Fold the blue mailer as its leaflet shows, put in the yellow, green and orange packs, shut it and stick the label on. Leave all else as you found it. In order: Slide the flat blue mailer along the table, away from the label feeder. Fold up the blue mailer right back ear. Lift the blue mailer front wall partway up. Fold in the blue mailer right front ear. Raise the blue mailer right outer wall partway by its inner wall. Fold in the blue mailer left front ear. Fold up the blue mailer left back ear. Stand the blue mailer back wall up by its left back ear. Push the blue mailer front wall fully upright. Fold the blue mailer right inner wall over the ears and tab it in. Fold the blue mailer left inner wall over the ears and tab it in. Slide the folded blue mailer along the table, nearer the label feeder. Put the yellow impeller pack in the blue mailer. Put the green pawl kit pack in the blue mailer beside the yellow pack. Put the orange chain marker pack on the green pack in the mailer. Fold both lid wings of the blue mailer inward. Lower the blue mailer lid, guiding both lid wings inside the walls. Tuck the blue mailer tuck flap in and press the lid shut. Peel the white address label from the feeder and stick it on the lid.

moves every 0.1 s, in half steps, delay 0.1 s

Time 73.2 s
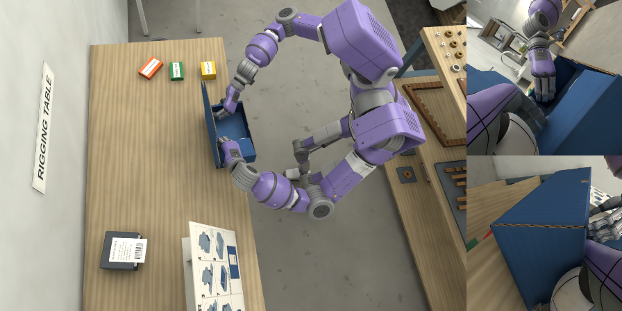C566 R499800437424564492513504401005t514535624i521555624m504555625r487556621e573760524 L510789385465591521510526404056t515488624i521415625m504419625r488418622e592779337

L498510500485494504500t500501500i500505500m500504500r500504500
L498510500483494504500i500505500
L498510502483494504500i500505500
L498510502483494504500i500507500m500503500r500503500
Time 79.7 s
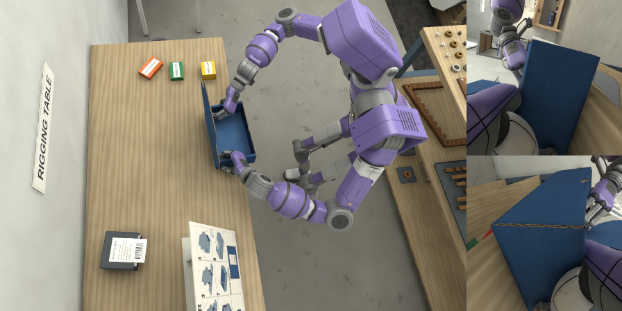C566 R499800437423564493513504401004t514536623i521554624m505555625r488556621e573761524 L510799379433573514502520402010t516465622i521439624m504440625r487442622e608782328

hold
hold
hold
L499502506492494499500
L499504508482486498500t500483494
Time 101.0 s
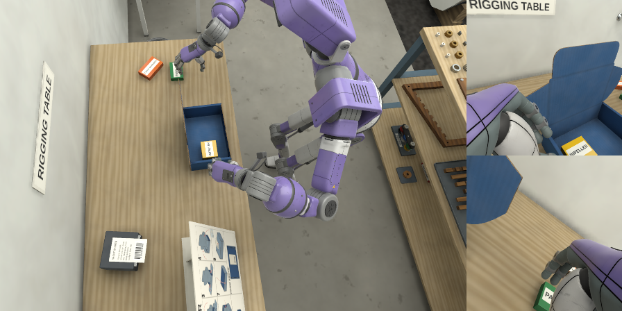C566 R469783480500600500401500486070t515504624i521589625m504590625r487590622e533734548 L509755364503582557600500495021t515471624i521435626m504435625r487435621e589764332

R433510538
R476502511
hold
hold
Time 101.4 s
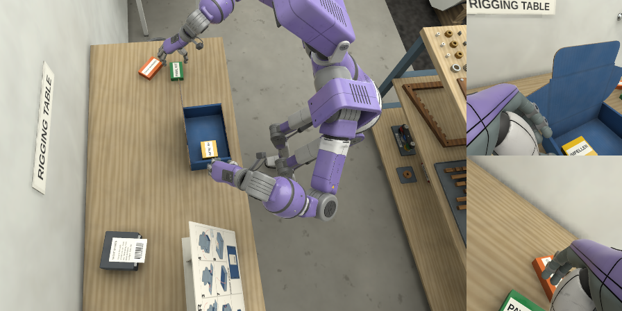C566 R457785487500600500401500486070t515504624i521589625m504590625r487590622e532735547 L509755364503582557600500495021t515471624i521435626m504435625r487435621e588764332

hold
hold
hold
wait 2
R500544498
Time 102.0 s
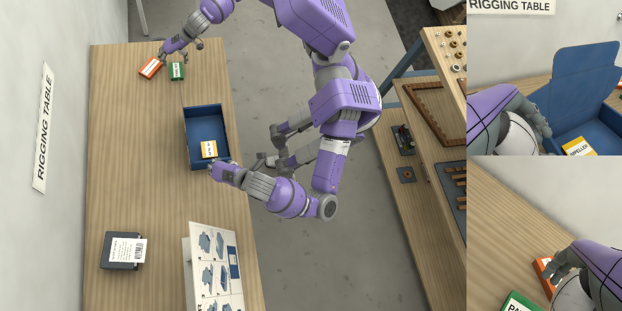C566 R457786487500600500401500486070t515504624i521589625m504590625r487590622e532735547 L509755364503582557600500495021t515471624i521435626m504435625r487435621e588764332

R500584498
R500586498
R500562500
R502532500
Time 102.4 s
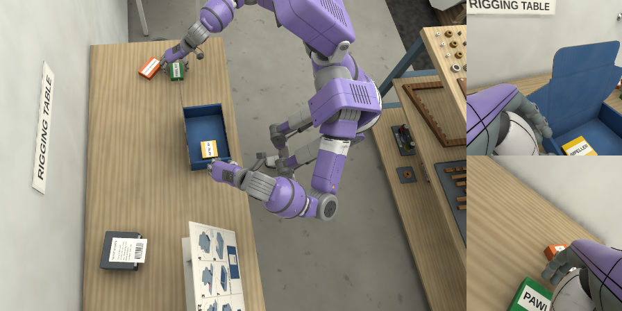C566 R457802487500600500401500486070t515504624i521589625m504590625r487590622e532742545 L509755364503582557600500495021t515471624i521435626m504435625r487435621e588764332

hold
R500500500
Rt500503500i500496500m500497500r500497500
Rt500505500i500494500m500495500r500495500
Ri500494500m500495500r500495500
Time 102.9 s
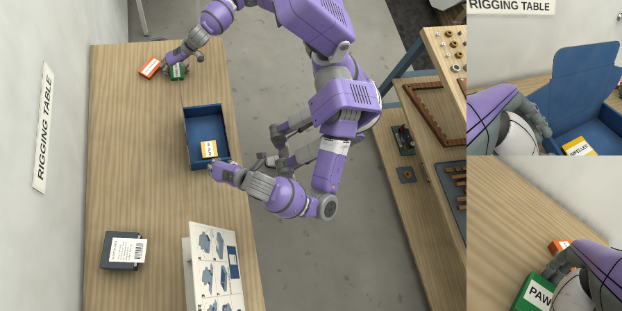C566 R457802487500600500401500486065t515506624i521586625m504587625r488587622e532742545 L509755364503582557600500495021t515471624i521435626m504435625r487435621e588764332

Rt500505500i500494500m500495500r500495500
Rt500504500i500495500m500495500r500495500
Rt500504500i500495500m500495500r500495500
Rt500504500i500495500m500495500r500495500
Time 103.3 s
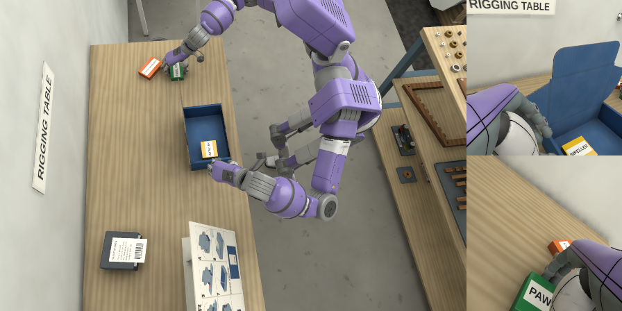C566 R457802487500600500401500486054t515511624i521580625m504580625r488581622e532742545 L509755364503582557600500495021t515471624i521435626m504435625r487435621e588764332

Rt500504500i500495500m500495500r500495500
Rt500499500i500501500m500495500r500495500
Rt500503500i500499500m500500499r500495500
Rt500510499i500497499m500500499r500499500
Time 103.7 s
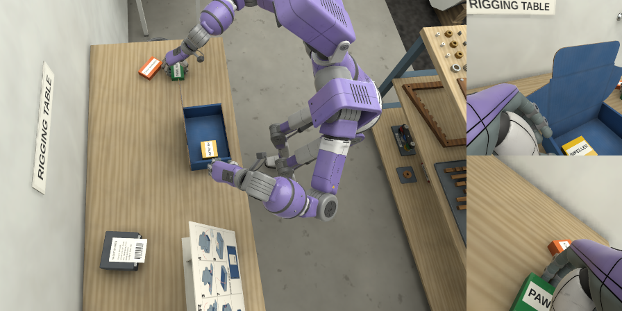C566 R457802487500600500401500486053t515510624i521578625m504578625r487577622e532742545 L509755364503582557600500495021t515471624i521435626m504435625r487435621e588764332

Rt500516498i499493499m500499499r500499500
Rt500514499m500497500r500497499
Rt500513499i500491500m500495500
hold
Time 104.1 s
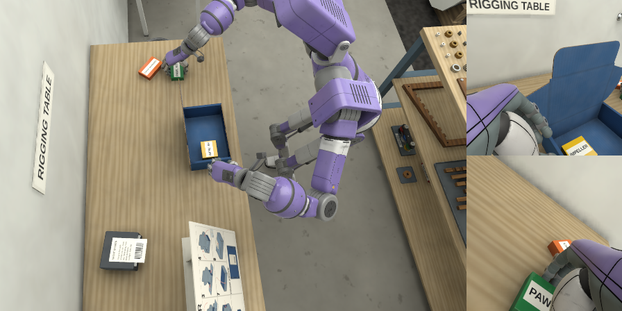C566 R457802487500600500401500486050t515512624i521577625m504578625r487577621e532742545 L509755364503582557600500495021t515471624i521435626m504435625r487435621e588764332

Ri500492499
R500502500t500514499
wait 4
R500464500
R502424498e499464508
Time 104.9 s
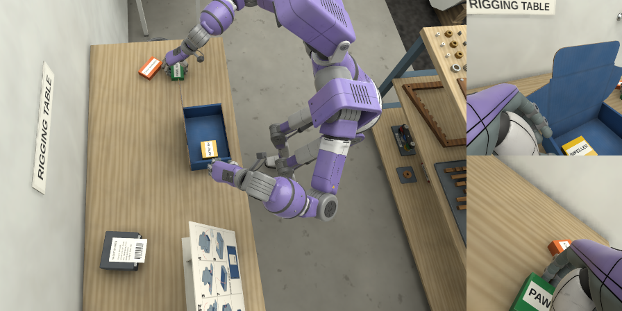C566 R457797487500600500401500486050t515512625i521577625m504577625r487577621e532741546 L509755364503582557600500495021t515471624i521435626m504435625r487435621e588765332

R513408492e501458510
R530416481e503466510
R561442463e505480509
R587464446e503486506
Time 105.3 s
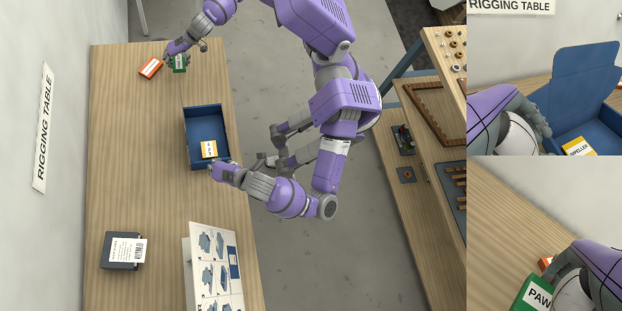C566 R467782481499600500401500486050t515512625i521577625m504577625r487577621e533734548 L509755364503582557600500495021t515471624i521435626m504435625r487435621e589764332

R595480429
R591488414500498498500
R568492399
R548500389
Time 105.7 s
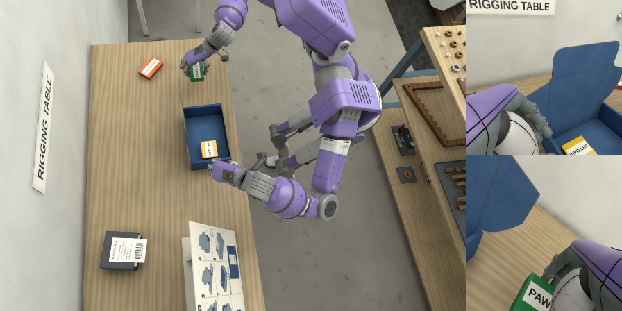C566 R484779461500600500401500485050t515512625i521577625m504577625r487577621e527734542 L509755364503582557600500495021t515471624i521435626m504435625r487435621e588764332

R533502379e438508400
R521502378500498498500e444504393
R517502375e452504381
R517504377500498500500e464506383
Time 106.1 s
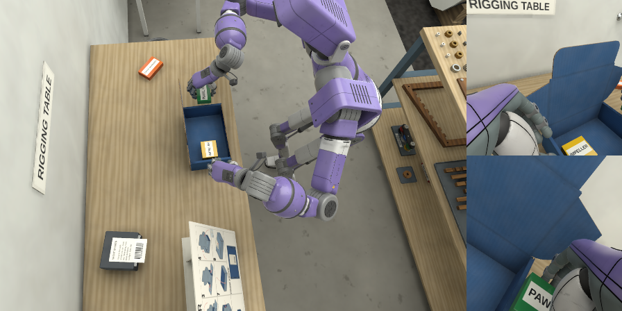C566 R488780438501600501401501485050t515512625i521577625m504577625r487577621e515736518 L509755364503582557600500495021t515471624i521435626m504435625r487435621e589764332

R517504375e474504378
R516502385498498502500t499514498m500496499r501498500e485500387
R508502430e496502433
R503502478
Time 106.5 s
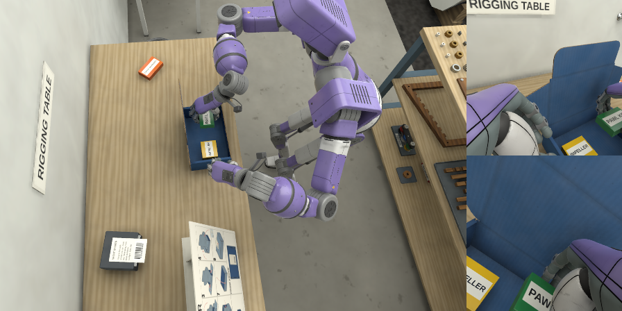C566 R492780415500600500401500484050t515512624i521577625m504577625r488577622e512737495 L509755363503582557600500495021t515471624i521435626m504435625r487435621e589764332

hold
hold
hold
hold
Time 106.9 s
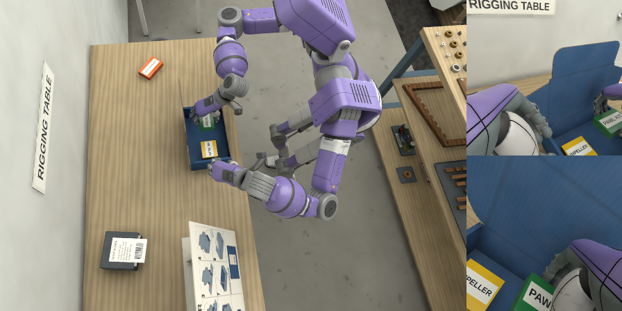C566 R492781415500600500401500483050t515512624i521577625m504577625r488577622e512737495 L509755364503582557600500495021t515471624i521435626m504435625r487435621e589764332

R500498502
hold
hold
hold
R500534500
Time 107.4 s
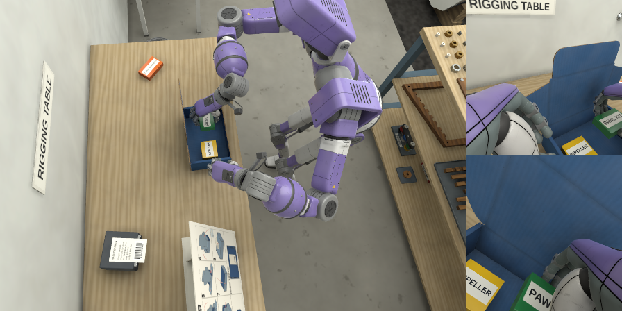C566 R492780415500600500401500483050t515512624i521577625m504577625r488577622e512737496 L509755364503582557600500495021t515471624i521435626m504435625r487435621e589764332

R500570500
R500582500
R498574500e508534499
R500558500e506522499
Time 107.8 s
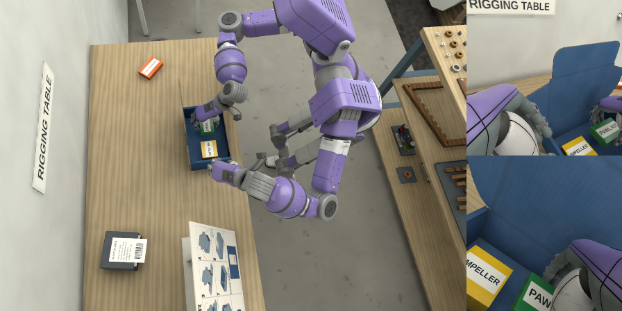C566 R491794415500600500401500483050t515512624i521577625m504577625r488577622e514745496 L509755364503582557600500495021t515471624i521435626m504435625r487435621e589764332

R500540500t500511499i500495499m500497499r500498500
R500520500t500504500i500498500m500499500r500499500
Rt500499500i500501500m500501500r500501500
Rt500499500i500501500m500501500r500502500
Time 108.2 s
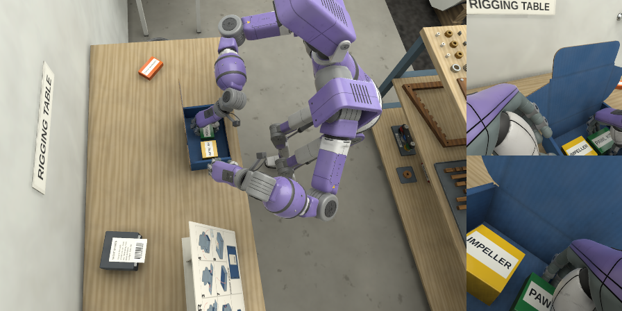C566 R491802415500600500401500483053t515510624i521578625m504578625r488578622e514748496 L509755364503582557600500495021t515471624i521435626m504435625r487435621e589764332

Rt500498500i500502500m500502500r500502500
Rt500498500i500502500m500503500r500503500
R500500500t500495500i500507500m500507500r500507500
Rt500497500r500507500
Rt500499500
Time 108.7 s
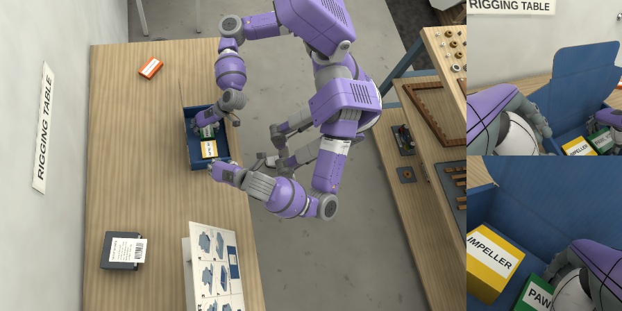C566 R491801415500600500401500483061t515507624i521583625m504583625r488583622e514748496 L509755364503582557600500495021t515471624i521435626m504435625r487435621e589764332

Rt500501500
hold
Rt500501500
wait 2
R500456500
R500414502t500498500i500503500m500503500r500503500
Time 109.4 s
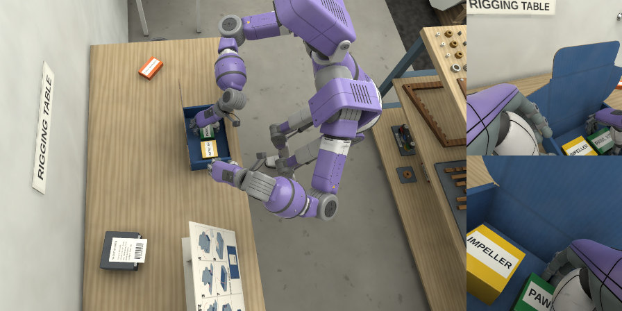C566 R492801415500600500401500483063t515508624i521586625m504585625r488586622e514746496 L509755364503582557600500495021t515471624i521435626m504435625r487435621e589764332

R499402510t500494500i500507500m500507500r500507500e487448507
R497412524502506498500t500494500e490450515
R493444560502516498500e497470542
R487476595500524500500e505488573
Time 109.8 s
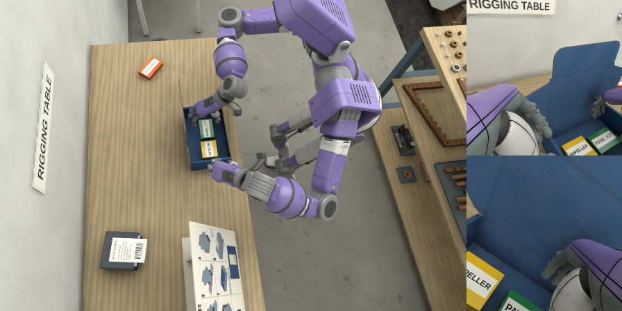C566 R491780422500600500401500489075t515502624i521592625m504592625r488593622e512737501 L509755363503582557600500495021t515471624i521435626m504435625r487435621e589764332

R484496617500528500500e515500592
R483502623500530500500e523500593
R481504625500530500500e529498592
R479506624502532498500e533496591
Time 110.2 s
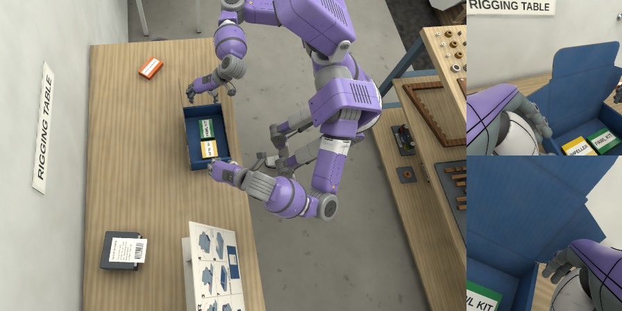C566 R487780448500600499401500511076t515502624i521592625m504592625r488593622e517736522 L509755364503582557600500495021t515471624i521435626m504435625r487435621e589764332

R464506619502530498500
R442508610500528500500
R419508587500524500500
R401508569502522500500
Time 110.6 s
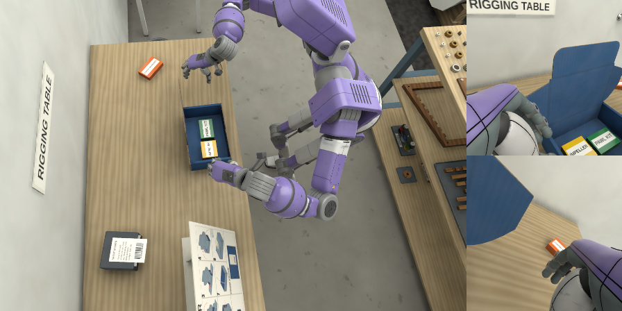C566 R478781470500600499405500530076t515502624i521592625m504592625r488593622e524736536 L509755364503582557600500495021t515471624i521435626m504435625r487435621e589764332

R387510555502518500500e492496487
R382510544500516500500e481492472
R378508540500514502500e475494457
R379510538502514502500e472498444
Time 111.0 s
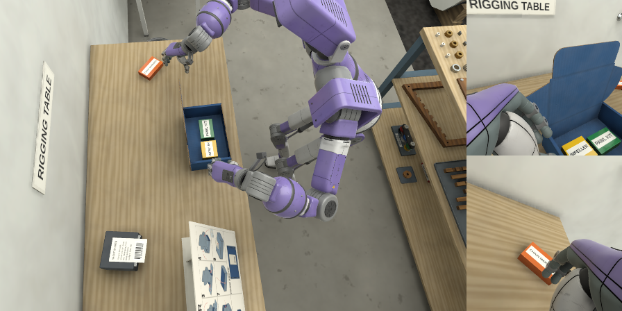C566 R453783482501600499410502543076t515502624i521592625m504592625r488593622e520735530 L509755364503582557600500495021t515471624i521435626m504435625r487435621e589764332

R385508535502514502500e470498434
R391508531502514502500e471498422
R427504521500508504500
R471500507
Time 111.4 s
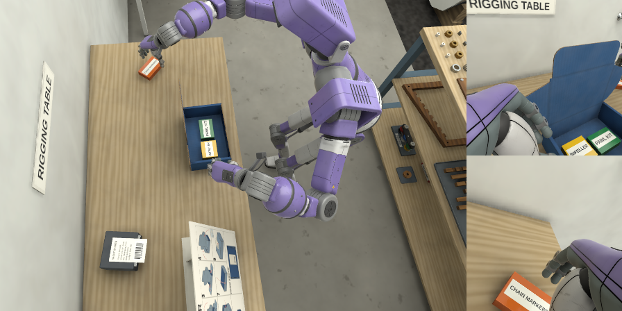C566 R429785490502600500415502552076t515502624i521592625m504592625r488593622e514735516 L509755364503582557600500495021t515471624i521435626m504435625r487435621e588764332

hold
R500500498502500502500
R498502498
R498532496
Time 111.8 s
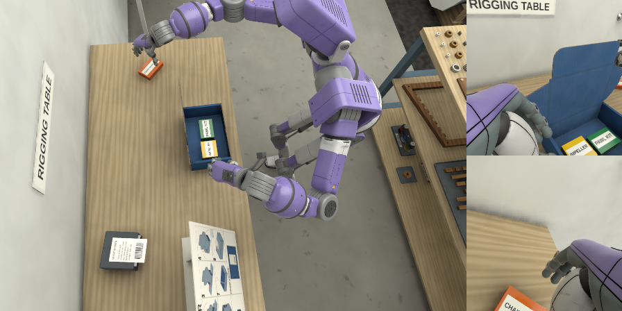C566 R427785490500600500415500552076t515502624i521592625m504592625r488593622e514735515 L509755364503582557600500495021t515471624i521435626m504435625r487435621e589764332

R500572498
R500584500
R500568498
R500538498
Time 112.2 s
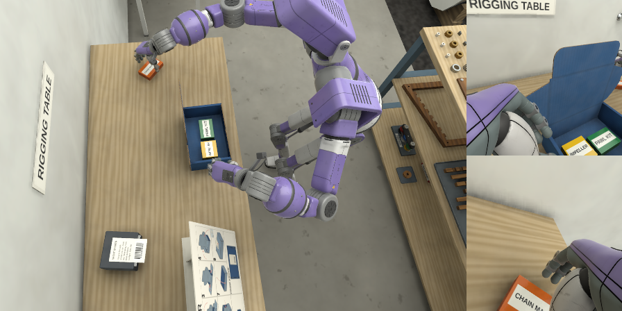C566 R427800490500600500415500552076t515502624i521592625m504592625r488593622e515742513 L509755364503582557600500495021t515471624i521435626m504435625r487435621e588764332

R502516500
R500502500
Rt500501500i500498500m500499500r500499500
Rt500505500i500494500m500495500r500495500
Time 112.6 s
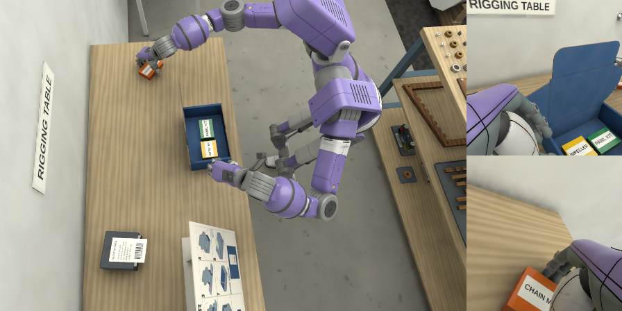C566 R427802490500600500415500552075t515502624i521591625m504592625r488592622e515743512 L509755364503582557600500495021t515471624i521435626m504435625r487435621e589764332

hold
Rt500505500i500494500m500495500r500495500
Rt500504500i500494500m500495500r500495500
Rt500504500i500494500m500495500r500495500
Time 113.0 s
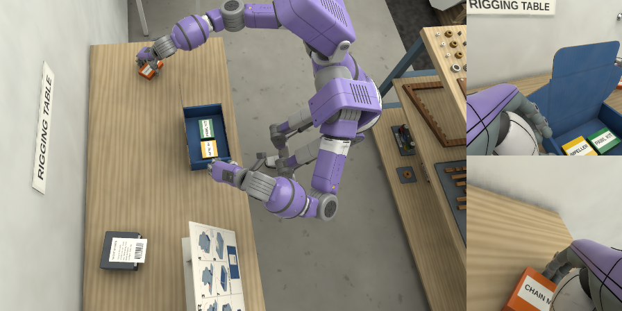C566 R427802490500600500415500552063t515507624i521585625m504586625r488587622e515743512 L509755364503582557600500495021t515471624i521435626m504435625r487435621e589764332

Rt500504500i500495500m500495500r500495500
Rt500504500i500495500m500495500r500495500
Rt500499500i500500501m500495500r500495500
Rt500501500i500499500m501500500r500494500
Rt500507500i500497500m501500500r500499500
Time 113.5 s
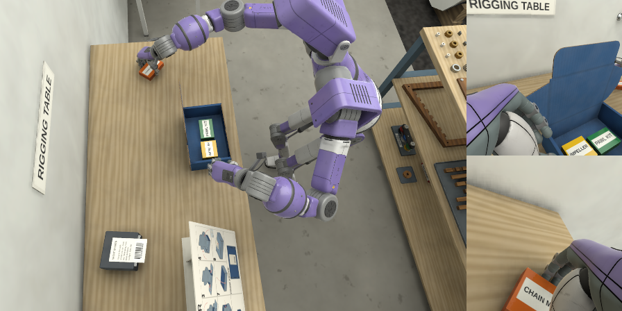C566 R427802490500600500415500552058t515508624i521581626m504580626r488580622e515743512 L509755364503582557600500495021t515471624i521435626m504435625r487435621e589764332

Rt500514499i500494499m500499499
Rt500515499i500493499m500497499r500498499
Rt500513499
Rt500513499i500491499m500495499
hold
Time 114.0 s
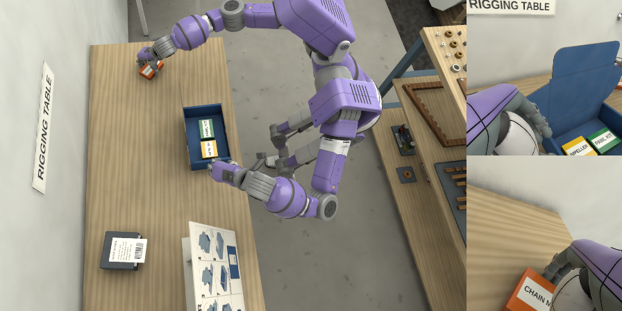C566 R427802490500600500415500552055t515510624i521580625m504580625r487580621e515743512 L509755364503582557600500495021t515471624i521435626m504435625r487435621e589764332

hold
R500502500t500514499m500496500
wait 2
R500462500
R502424498e498460520
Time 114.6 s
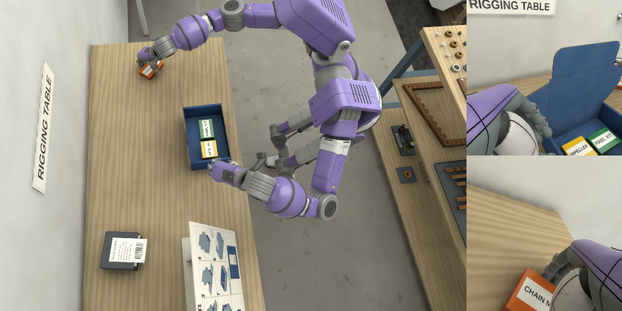C566 R427802490500600500415500552055t515510624i521580625m504580625r487580621e515742513 L509755364503582557600500495021t515471624i521435626m504435625r487435621e589764332

R517408496500498500500e500452532
R539422491500496500500
R573446481500492500500
R604476470500490498500
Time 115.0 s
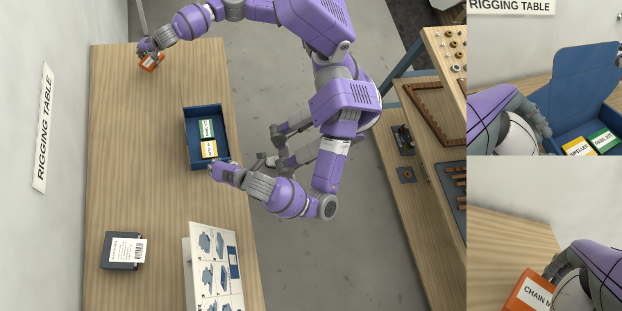C566 R436783487499600500413499549055t515510624i521580625m504580625r487580621e517735523 L509755364503582557600500495021t515471624i521435626m504435625r487435621e589764332

R619492466500488498500e531502564
R623496464500486498500e530498556
R619496464498486498500e523500541
R618492458498486498500e517504526
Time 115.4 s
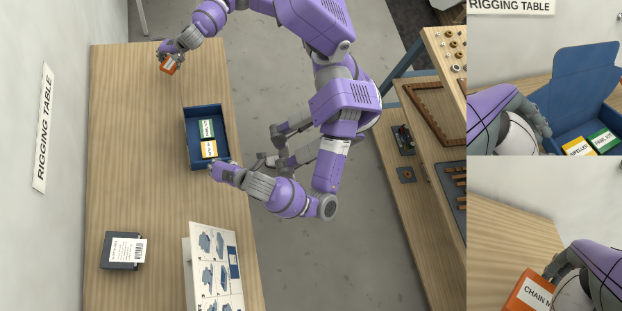C566 R459781481499600500409499542055t515510624i521580625m504580625r487580621e523735535 L509755364503582557600500495021t515471624i521435626m504435625r487435621e588764332

R613488445500482498500e505500507
R601486430500478498500e492498485
R571492408500476496500e473502456
R548498389500472496500e462506431
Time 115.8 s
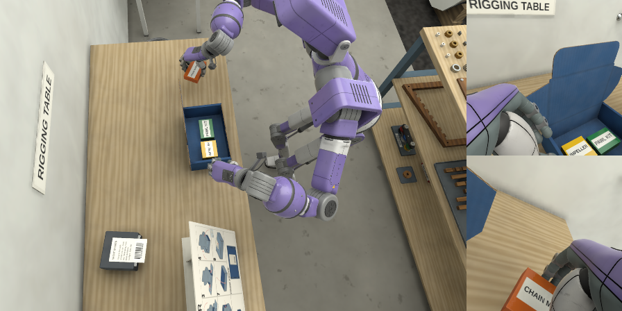C566 R483779465499600500404499526055t515510624i521580625m504580625r487580621e522735533 L509755364503582557600500495021t515471624i521435626m504435625r487435621e589764332

R533502377500468498500e460506417
R521502378500468500500e466506413
R517504377498470500500e471504408
R517504377498470500500e477500405
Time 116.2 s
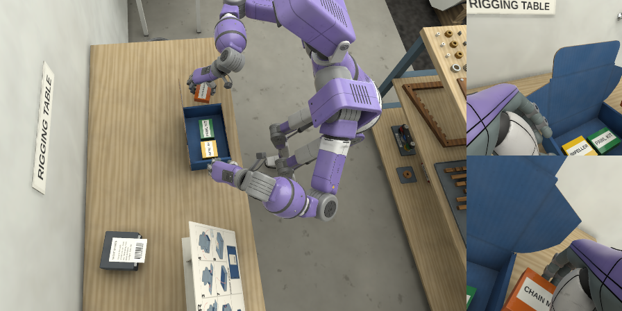C566 R488779438500600500400500503055t515510624i521580625m504580625r487580621e514736513 L509755364503582557600500495021t515471624i521435626m504435625r487435621e588764332

R517504377500468500500e485502406
R514502385500470500500e492502412
R511504427498482500500e497500445
R503502476
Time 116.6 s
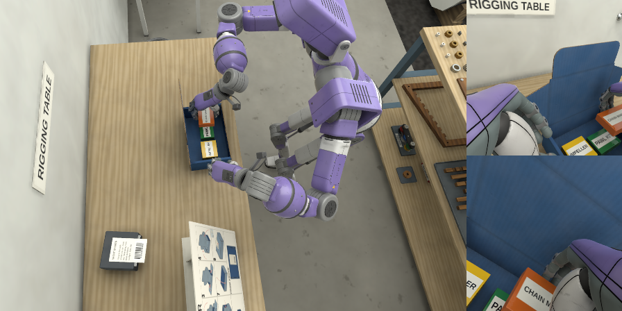C566 R492780415500600501401501483055t515510624i521580625m504580625r487580621e512736495 L509756363503582557600500495021t515471624i521435626m504435625r487435621e589764332

hold
hold
R500500500
hold
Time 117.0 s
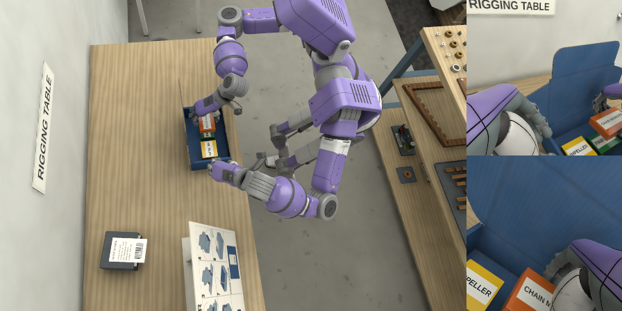C566 R491780415500600500401500483055t515510624i521580625m504580625r487580621e512736495 L509755364503582557600500495021t515471624i521435626m504435625r487435621e589764332

R500522500
R500564500
R500582500
R500564500
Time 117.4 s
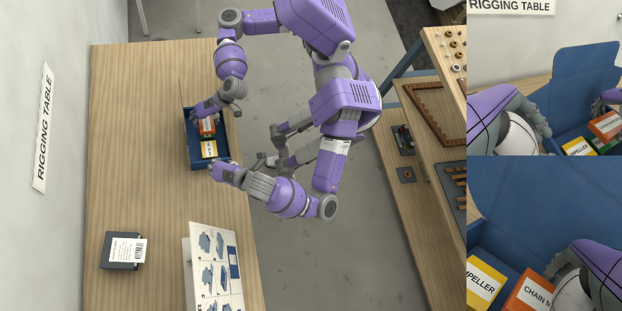C566 R491789415500600500401500483055t515510624i521580625m504580625r487580621e513743495 L509755364503582557600500495021t515471624i521435626m504435625r487435621e589764332

R502538500t500507500i500496500m500498500r500499500
Rt500501500i500500501m500499500r500500501
Rt500499500i500501500m500501500r500501500
Rt500499500i500502500m500502500r500502500
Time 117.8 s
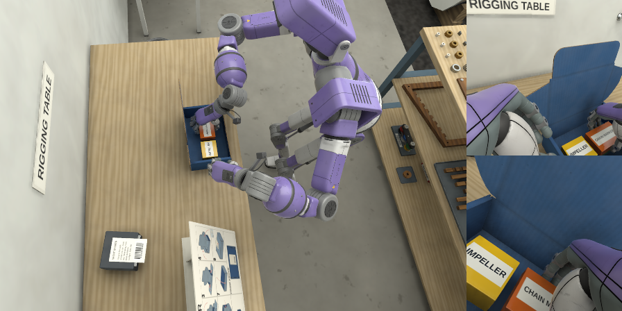C566 R492796415500600500401500483057t515508624i521581626m504581626r487581622e514746495 L509755364503582557600500495021t515471624i521435626m504435625r487435621e589764332

Rt500498500i500502499m500503500r500503499
Rt500498500i500503500m500503500r500503500
Rt500495500i500506500m500506500r500507500
Rt500498500
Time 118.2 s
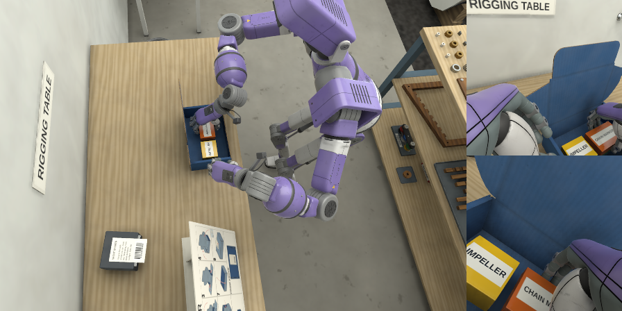C566 R492796415500600500401500483064t515506625i521585625m504585625r487585621e514746495 L509755364503582557600500495021t515471624i521435626m504435625r487435621e589764332

hold
hold
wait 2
R500466500e494476501
R500432500t500503500i500497500m500497500r500497500e490458501
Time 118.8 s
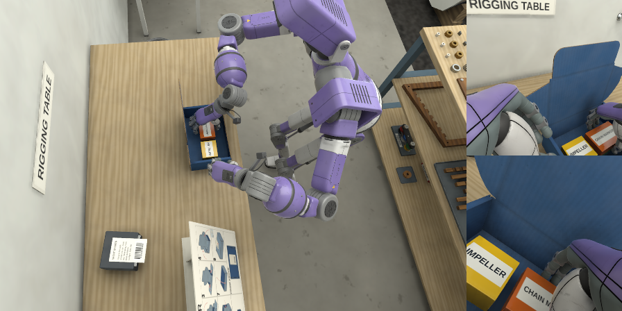C566 R492795415500600500401500483068t515505624i521588625m504588625r487589621e513744496 L509755364503582557600500495021t515471624i521435626m504435625r487435621e589764332

R504418500t500508500i500492500m500492500r500491500e490454499
R510420501t500512500i500488500m500488500r500488500
R524416503t500511500i500488500m500488500r500488500
R536420504t500510500i500489500m500489500r500489500
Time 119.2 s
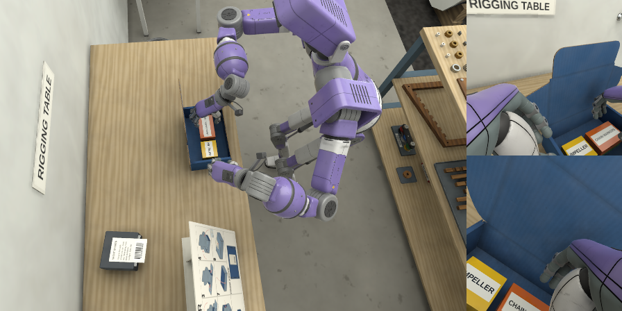C566 R493777415500600500401500483050t515514625i521579625m504579626r487579622e511734495 L509755364503582557600500495021t515471624i521435626m504435625r487435621e588764332

R528448503t500508500i500495500m500495500r500495500
Rt500503500i500496500m500496500r500496500
R500500500t500503500
Rt500502499i500497499m500498499
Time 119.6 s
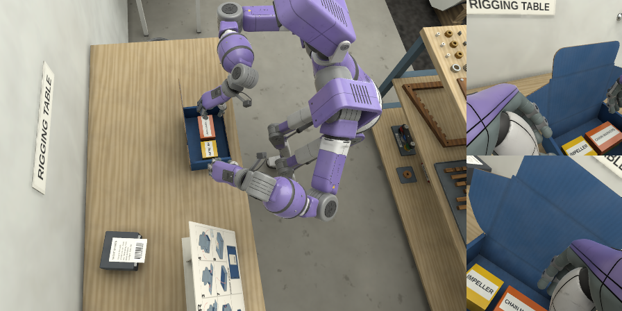C566 R498769416500600500401500483034t515522625i521570625m504570626r487571622e511731495 L509755364503582557600500495021t515471624i521435626m504435625r487435621e588764332

Rt500502500i500499500 B499501500
B495505502
Ri500501500m500501500 B488512505
Rm500501501 B480520508
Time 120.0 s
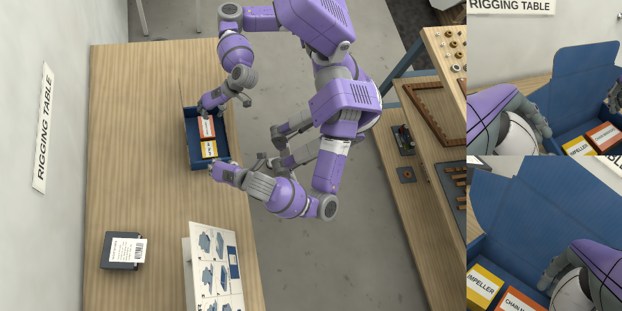C566 R500769414501600500402500483031t515524625i521569625m504569625r487570622e513731492 L511755361503582557600499495021t515471624i521435626m504435625r487435621e592764330

B474526511
B471529512
B471528511
B476523509
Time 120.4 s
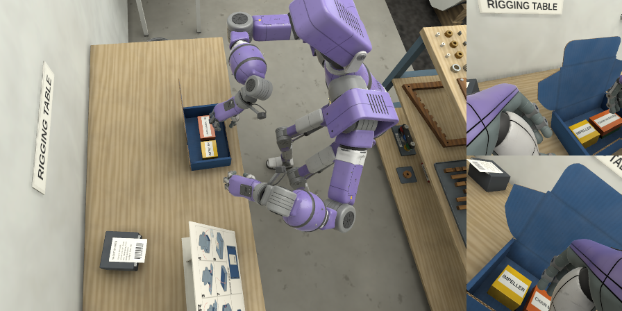C566 R515769399500600500402500479031t515524625i521570625m504570626r487570622e525731479 L529755347501582558600500499021t515471624i521435626m504435625r487435621e609764319

B483517507
B492508504
hold
hold
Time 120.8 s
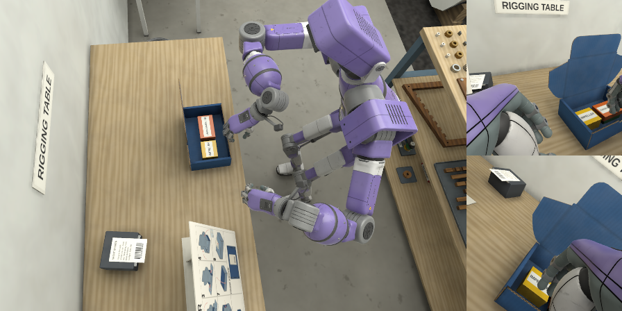C566 R521769394500600500402500478031t515524625i521570625m504570626r487570622e530731473 L536755342500582558600500500021t515471624i521435626m504435625r487435621e616764315

hold
hold
hold
hold
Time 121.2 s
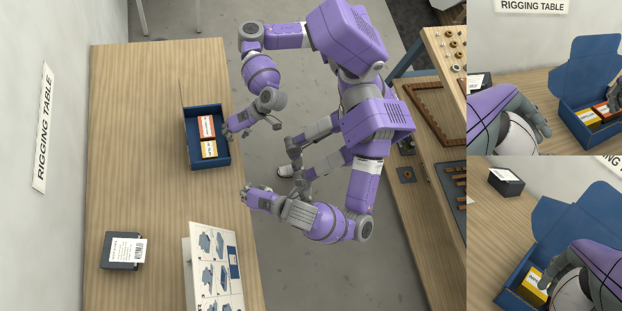C566 R521769394500600500402500478031t515524625i521570625m504570626r487570622e530731473 L535755342500582558600500500021t515471624i521435626m504435625r487435621e616764315

hold
Re500508498
Re503534492
Re508560487
